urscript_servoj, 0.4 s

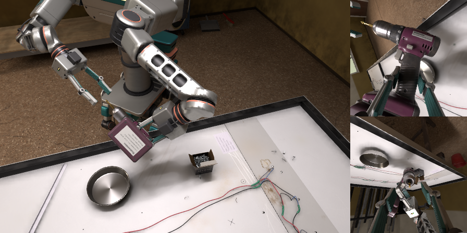R joints 72 2 -60 88 -128 72 -40, 549 229 240, 9 81 -58, -99 2 -14, 66. L joints 107 -3 111 85 53 141 54, 625 432 184, 37 -67 -64, 5 70 -71, 43. Torso joints 238. Camera 1010 775 844, -60 -31 -74, -46 89 1
servoj([1.2547, 0.0316, -1.0484, 1.5399, -2.2411, 1.2634, -0.6966]) # right
rq_move(139) # right
servoj([1.8754, -0.0456, 1.9396, 1.4819, 0.9237, 2.4688, 0.9416]) # left
rq_move(179) # left
set_torso([0.238])

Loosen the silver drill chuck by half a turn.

servoj([1.2783, -0.0252, -1.1608, 1.4314, -2.1751, 1.1006, -0.6560]) # right
servoj([1.8814, -0.0385, 1.9471, 1.4790, 0.9100, 2.4762, 0.9394]) # left
rq_move(196) # left
set_torso([0.239])
